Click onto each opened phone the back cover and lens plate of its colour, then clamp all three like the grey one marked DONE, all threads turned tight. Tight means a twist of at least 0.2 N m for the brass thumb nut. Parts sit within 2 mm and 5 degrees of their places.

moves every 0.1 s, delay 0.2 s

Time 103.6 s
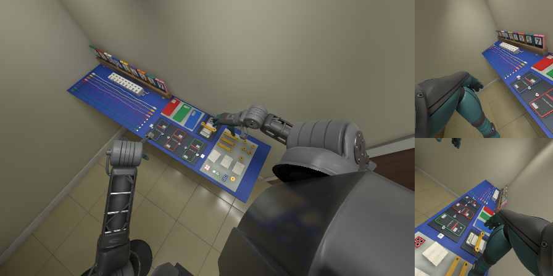C568 R520662330500600501415500552096t515488623i521606624m504606625r487607622e618619271 L421642294500600500585500447096t515512623i521394624m504394625r487393622e435620193 E441568

hold
R500505499 L500506500
R499513499 L500515500
R494519491500496500500 L500528497
R487521481500491500500 L500540493500501500500
R480516470500487500500 L501543481500502500500
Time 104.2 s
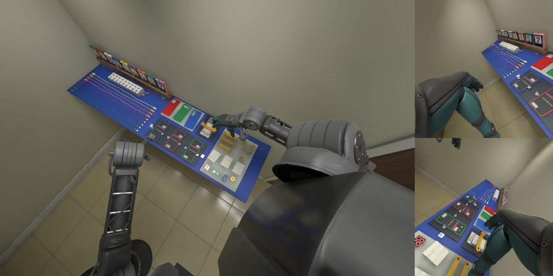C568 R520666329500600501415500552096t515488623i521606624m504606625r487607622e618619271 L421646294500600500585500447096t515512623i521394624m504394625r487393622e435621193 E441568

R475508463500484500500 L501537466500504500500
R471502459500482500500 L501524453500506500500e495507446
R470500458500482500500 L501511446500507500500
R470500458500482500500 L501503444500508500500
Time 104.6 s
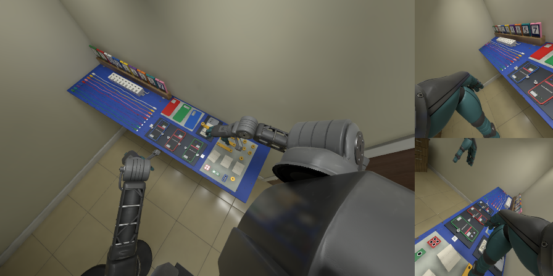C568 R511671316500600501406500534096t515488623i521606624m504606625r487607622e617620273 L421662284500600500583500444096t515512623i521394624m504394625r487393622e438626182 E441568

R471500458499482500500 L502501443500508499500
R472500458499481500500 L501501443500507500500
R471500458499481500500 L501501443500507500500e499478438
R471501459500482500500e471520511 L501501444500507499500
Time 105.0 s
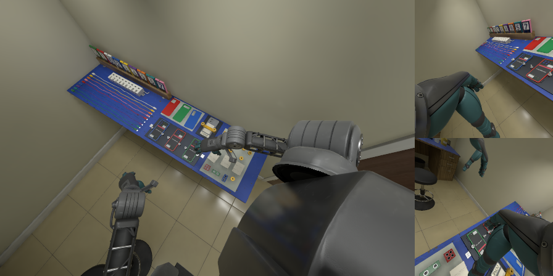C568 R498671299501600501400500508096t515488623i521606624m504606625r487607622e611626280 L422664261500600501576501435096t515512623i521394624m504394625r487393622e435625156 E441568

R471501458500482501500e468521507 L501501443500507499500
R472500459499482501500e467520506 L501501443500507500500
R474500462499484500500 L501501443499508500500
R479500470500487500500 L501500443499508500500
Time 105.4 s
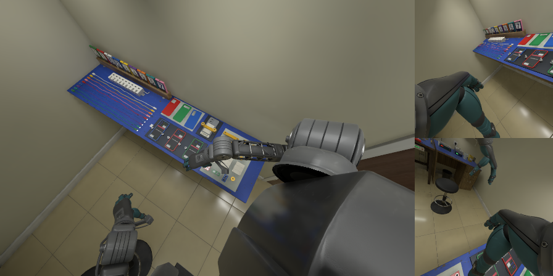C568 R486672281500600501402500481096t515488623i521606624m504606625r487607622e600634286 L422664237500600501569501427096t515512623i521394624m504394625r487393622e436614130 E441568

R485500479500491500500 L501501443500507499500
R493500489499495500500 L502502443500507499500
R497500496499498500500 L501501443500507500500
R499500499 L500501443500507500500
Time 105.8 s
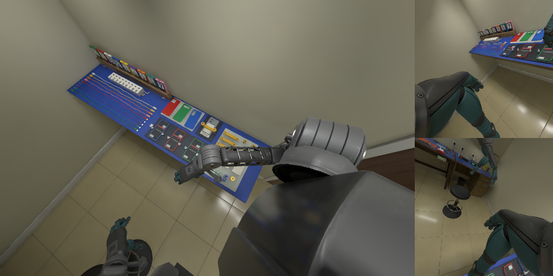C568 R478672270500600501406501465096t515488623i521606624m504606625r487607622e588640287 L423665213500600501560501420096t515512623i521394624m504394625r487393622e440591108 E441568

R500500500500500500500 L501501443500507500500
L500501443500507500500
L501501443500508499500
L502501445500507499500
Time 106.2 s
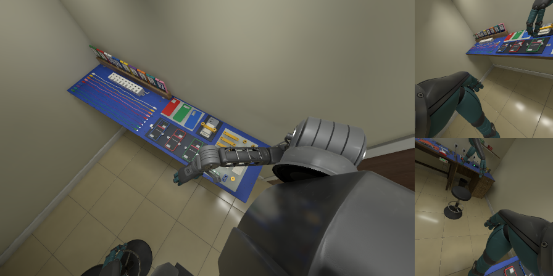C568 R477672269500600501407501464096t515488623i521606624m504606625r487607622e586641288 L423665189499600501551501414096t515512623i521394624m504394625r487393622e445561099 E441568

L502501447499507500500
L502501457500506500500
L501501470500504499500
L501500484
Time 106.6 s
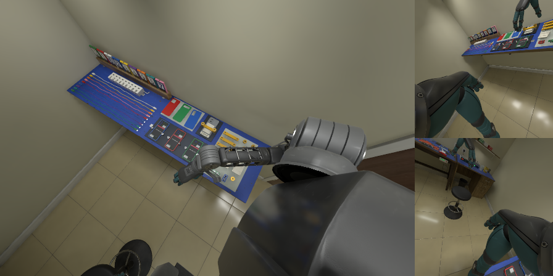C568 R477672269500600501407500464096t515488623i521606624m504606625r487607622e587640288 L423665166499600500542501409096t515512623i521394624m504394625r487393622e456546096 E441568

L500500493
hold
hold
hold
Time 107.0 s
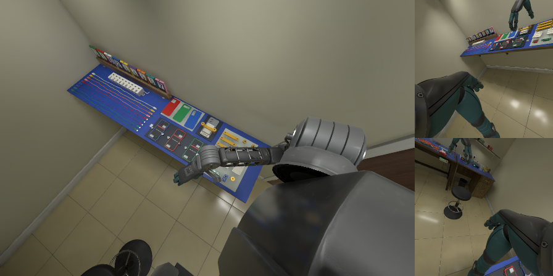C568 R477672269500600501407501464096t515488623i521606624m504606625r487607622e587640288 L423665160500600501540501408096t515512623i521394624m504394625r487393622e461544095 E441568

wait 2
B502500496
B506500490
L500500501 B511500482
B515500475
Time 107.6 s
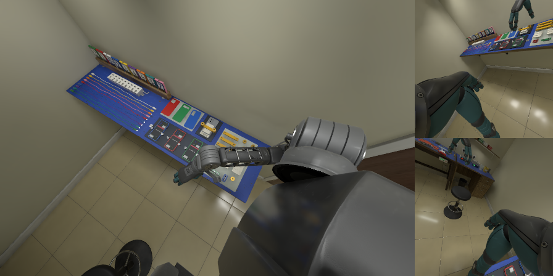C568 R478672270500600501407501464096t515488623i521606624m504606625r487607622e586640288 L423665160500600500540500408096t515512623i521394624m504394625r487393622e460544095 E441568

B519501468
B523501461
B528502454
B533503448
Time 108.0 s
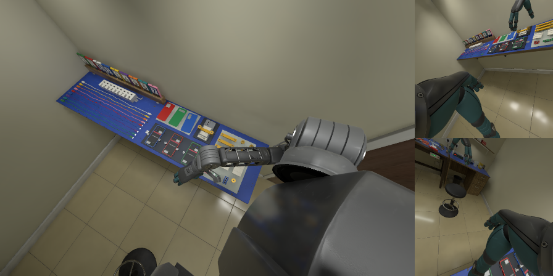C567 R478673270500600501407500464096t515488623i521606624m504606625r487607622e587641288 L424666161500600501540500408096t515512623i521394624m504394625r487393622e463545094 E441568

B537505443
B542508438
B546511433
B550513428
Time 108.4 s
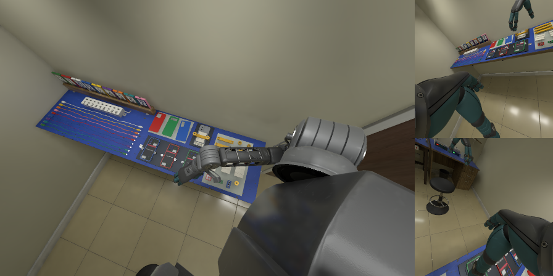C568 R479671271500600501406500466096t515488623i521606624m504606625r487607622e589639288 L423664163500600501538500407096t515512623i521394624m504394625r487393622e463543095 E441568

B552517424
B554522421
B557526419
B558530416
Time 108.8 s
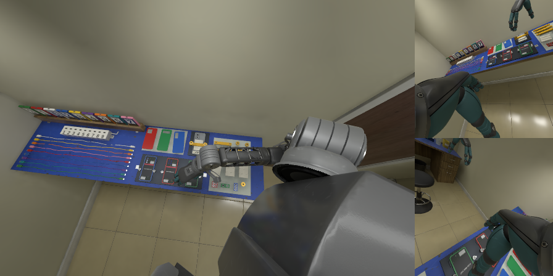C567 R478671272500600501406500466096t515488623i521606624m504606625r487607622e589639289 L422664164500600501538500408096t515512623i521394624m504394625r487393622e464543095 E441568

B557535414
B556539414
B554543414
B551547413
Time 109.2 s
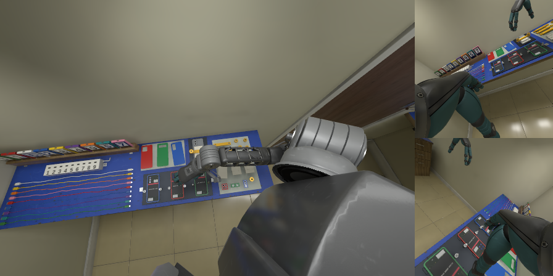C567 R478672269500600500406500465096t515488623i521606624m504606625r487607622e588641289 L422666160500600500539500408096t515512623i521394624m504394625r487393622e466544093 E441568

B547549414
B543550415
B538551418
B533551420
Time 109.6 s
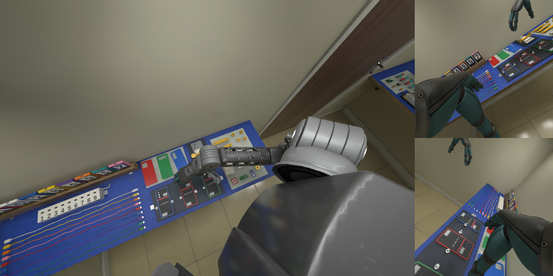C567 R477673270500600500406500466096t515488623i521606624m504606625r487607622e587642289 L419667163500600500537500407096t515512623i521394624m504394625r487393622e461546095 E441568

B528550424
B524547427
B520545432
B515542436
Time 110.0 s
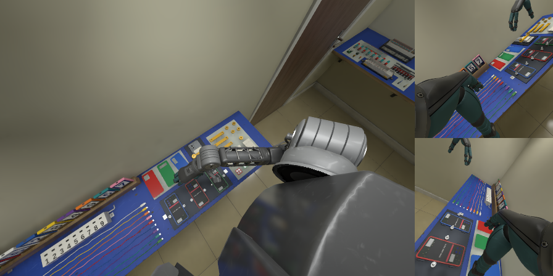C567 R478671264500600501407500464096t515488623i521606624m504606625r487607622e588639285 L424664155500600500539500408096t515512623i521394624m504394625r487393622e466543089 E441568

B511538441
B509534447
B507530453
B504525460
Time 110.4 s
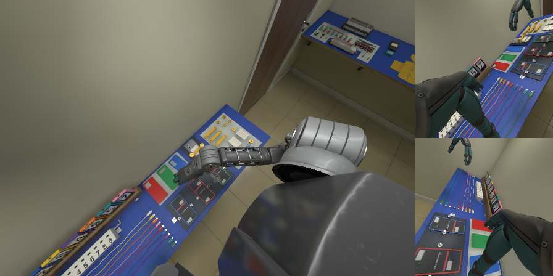C568 R478673269500600501406500465096t515488623i521606624m504606625r487607622e588641288 L423666161500600500538500408096t515512623i521394624m504394625r487393622e462545095 E441568

B503520466
B502516473
B501512480
B500508488
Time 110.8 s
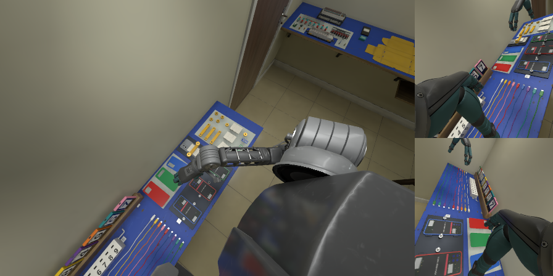C568 R479673266500600501407500464096t515488623i521606624m504606625r487607622e588641285 L424666156500600500540500408096t515512623i521394624m504394625r487393622e463545091 E441568

B500503495
hold
hold
hold
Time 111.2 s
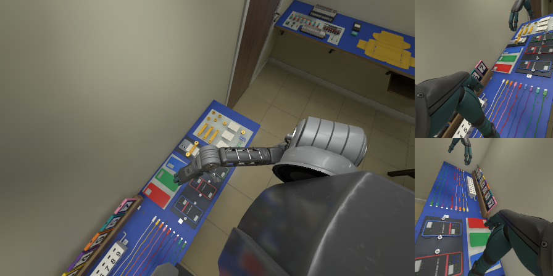C568 R479673266500600501407500463096t515488623i521606624m504606625r487607622e588641285 L426666156500600500541500409096t515512623i521394624m504394625r487393622e463545091 E441568

hold
hold
E501500
E515500
E543501
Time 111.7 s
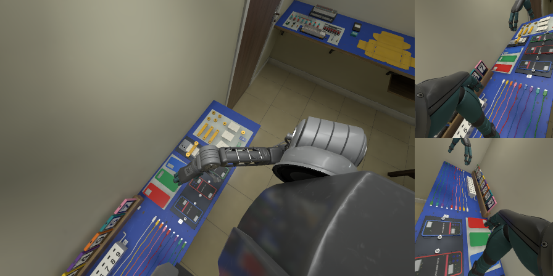C568 R479673266500600501407501463096t515488623i521606624m504606625r487607622e588641285 L426666156500600501541500409096t515512623i521394624m504394625r487393622e463545091 E441568

E578502
E610503
E629503
E633503
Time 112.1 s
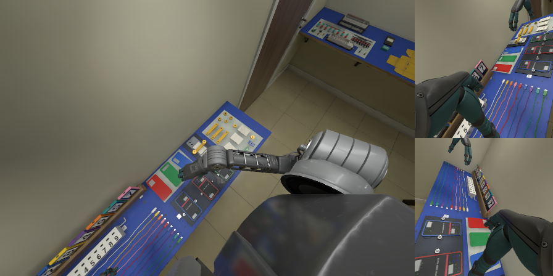C568 R485677272500600501403500476096t515488623i521606624m504606625r487607622e596645277 L418670171500600500528500404096t515512623i521394624m504394625r487393622e446549101 E452568

E620503
E593502
E556501
hold
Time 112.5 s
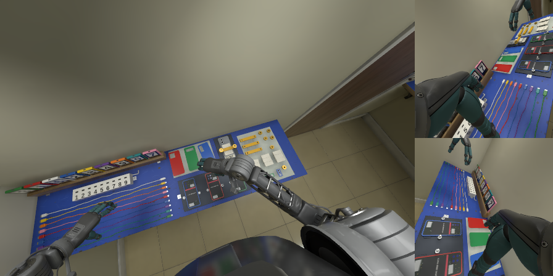C568 R504669276501600500404500529096t515488623i521606624m504606625r487607622e601638223 L394663224500600500475500403096t515512623i521394624m504394625r487393622e383541150 E483569

hold
hold
hold
hold
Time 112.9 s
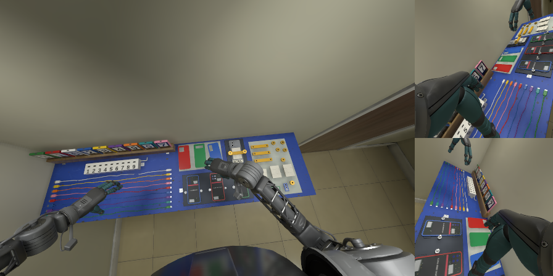C569 R514671272501600500412501547096t515488623i521606624m504606625r487607622e599640201 L396665243500600500456500410096t515512623i521394624m504394625r487393622e370544172 E491569

hold
R500501500 L500501500
R500505500e500505500 L500505500e500505500
R500513500e500513500 L500513500e500513500
R500521500e500520500 L500520500e500521500
R500526500e500522499 L500526500e499526500
R500526500e501522499 L500526500e499526501
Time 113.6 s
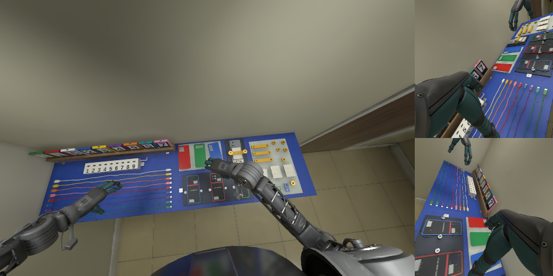C569 R514673272501600500412501548096t515488623i521606624m504606625r487607622e599641201 L396666243500600500456500410096t515512623i521394624m504394625r487393622e370545173 E491569

R500523500e501521500 L500524500e499524500
R500521500e500521500 L500521500e500521500
R500521500e500521500 L500521500e500521500
R500520500e500521500 L500519500e501519500
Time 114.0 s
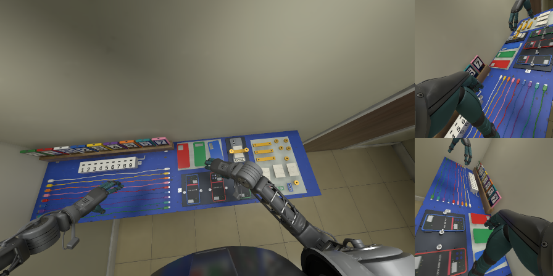C569 R512675274501600500412500548096t515488623i521606624m504606625r487607622e597642202 L394669244501600500456500410096t515512623i521394624m504394625r487393622e367548174 E491569

R500514500e500521501 L500515500e502514499
R500506500e499514501
hold
hold
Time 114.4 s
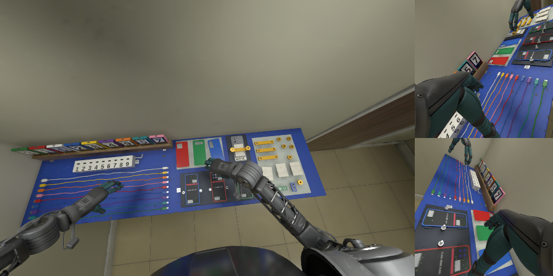C569 R513673273501600500412501547096t515488623i521606624m504606625r487607622e598640202 L395666244500600500456500410096t515512623i521394624m504394625r487393622e369545173 E491569

R500501500
hold
hold
Rr500499500
Ri501500500m501500500r500480501
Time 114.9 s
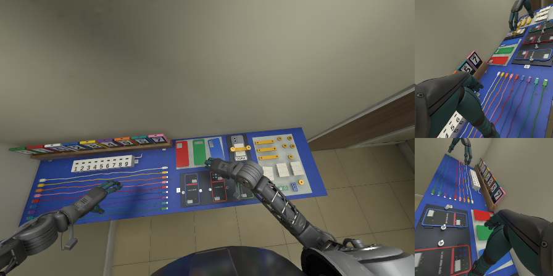C568 R511675274501600500412500547096t515488623i521606624m504606625r487607622e596643203 L393668243500600500457500410096t515512623i521394624m504394625r487393622e368547172 E491569

Ri502500500m502500500r501448487
Rr502437457
Ri502500500r502457447
Rr502484459
Rr501498485
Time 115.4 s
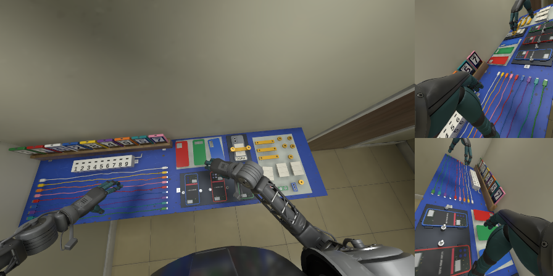C568 R511675274501600500412501547096t515488623i523605624m506606625r488556608e596643203 L393668243500600500457500410096t515512623i521394624m504394625r487393622e368547172 E491569

Rr500500494
R500500501t500504501i500493501m500495500
R500501505500497500500i500492501
R500501510501494500500t500504501m500495500
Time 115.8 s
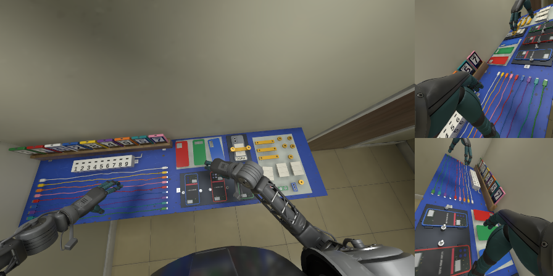C568 R511675274501600500412500547096t515488623i524605624m506606625r490540569e596643203 L393668243500600500457500410096t515512623i521394624m504394625r487393622e368547172 E491569

R501502519501489501500t500505501m500495500 L500500500
R502503525501486501500t500506501i500498500m500498500
R502503531502484501500t500514502i500494501m500494500r500500498
R501503532503482501500t500503500i500498500m500498500r501500500
